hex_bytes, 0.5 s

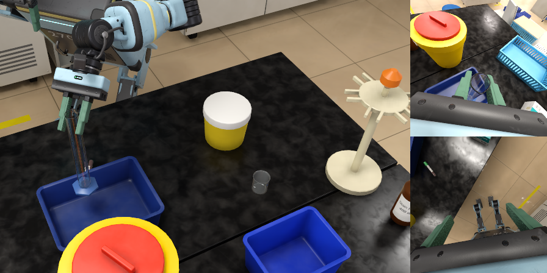R -464 753 1143, 0 100 0, -96 0 28, 110. L -254 774 775, -18 64 -74, -97 0 24, 30. Camera 1101, 3 71 70, 100 -5 0

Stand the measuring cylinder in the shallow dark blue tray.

8008018008008008000006CF7B3B0F6A57F391AC8C
